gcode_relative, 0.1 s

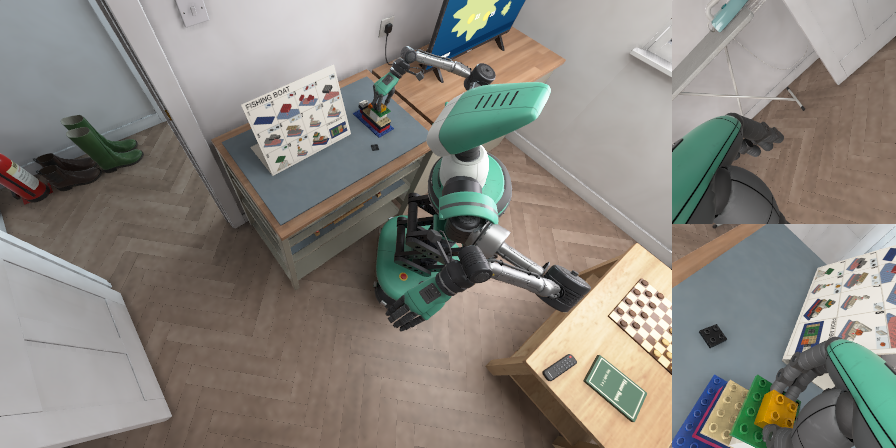R 367 -388 128, 1 -1 -100, 71 71 0, 25, tips 14 26 124, 24 65 125, 6 66 124, -10 43 56, -22 41 51. L 243 502 265, 0 1 -100, -77 -64 0, 96, tips 15 12 123, 21 -106 124, 4 -106 125, -13 -107 122, -28 -104 102. Base. Camera 436 716 1054, 4 -46 -88, -99 -16 4

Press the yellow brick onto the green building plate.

T1 G91 G1 X-0.2 Y0.2 Z-0.6 A0.0 B0.0 C0.0 S10.3
